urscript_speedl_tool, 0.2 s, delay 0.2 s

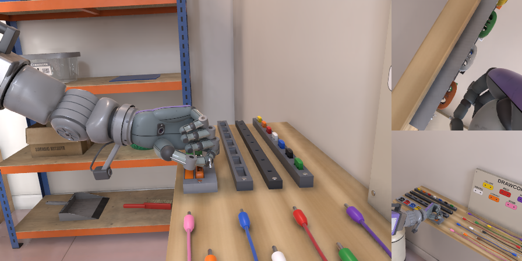R 17 168 413, 66 25 -71, 73 2 69, 0, tips 18 40 104, 20 53 102, 7 34 79, -8 29 71, -17 31 64. Base. Camera 212, -1 28 96, 100 5 0

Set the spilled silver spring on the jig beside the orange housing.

speedl(in_tool([0.005, 0.000, -0.001, 0.00, 0.00, 0.00]), a=5)
rq_move(255)
set_thumb([0.000, 0.000, 0.000])
set_index([0.000, 0.000, 0.000])
set_middle([0.000, 0.000, 0.000])
set_ring([0.000, 0.000, 0.000])
set_little([0.000, 0.000, 0.000])
set_base([0.000, 0.000, 0.00])
